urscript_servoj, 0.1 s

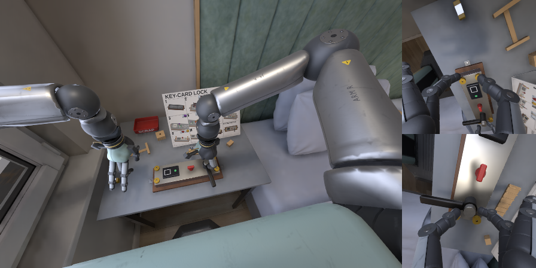R joints 108 24 -117 122 -65 3 165, 413 -96 106, 0 -1 -100, 94 35 0, 32, tips 0 -25 145, 23 101 131, 0 24 147, -23 101 131. L joints 113 44 -114 125 -74 9 -32, 433 202 163, 0 0 -100, 93 -36 0, 31, tips 0 25 145, 23 -102 129, 0 -24 146, -23 -102 129. Torso joints 649. Base. Camera 130 -15 656, 63 -13 -77, -20 -98 0
servoj([1.8821, 0.4169, -2.0464, 2.1298, -1.1399, 0.0610, 2.8763]) # right
rq_move(191) # right
set_thumb([0.000, -0.025, 0.145]) # right
set_index([0.023, 0.101, 0.131]) # right
set_middle([0.000, 0.024, 0.147]) # right
set_ring([-0.023, 0.101, 0.131]) # right
servoj([1.9766, 0.7656, -1.9893, 2.1849, -1.2990, 0.1612, -0.5549]) # left
rq_move(192) # left
set_thumb([0.000, 0.025, 0.145]) # left
set_index([0.023, -0.102, 0.129]) # left
set_middle([0.000, -0.024, 0.146]) # left
set_ring([-0.023, -0.102, 0.129]) # left
set_torso([0.649])
set_base([0.000, 0.000, 0.0000])

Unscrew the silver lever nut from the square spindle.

servoj([1.8829, 0.4189, -2.0474, 2.1301, -1.1396, 0.0613, 2.8712]) # right
rq_move(200) # right
set_thumb([0.000, -0.022, 0.145]) # right
set_index([0.023, 0.102, 0.129]) # right
set_middle([0.000, 0.021, 0.147]) # right
set_ring([-0.023, 0.102, 0.129]) # right
rq_move(191) # left
set_middle([0.000, -0.024, 0.147]) # left
set_base([0.000, 0.000, -0.0002])
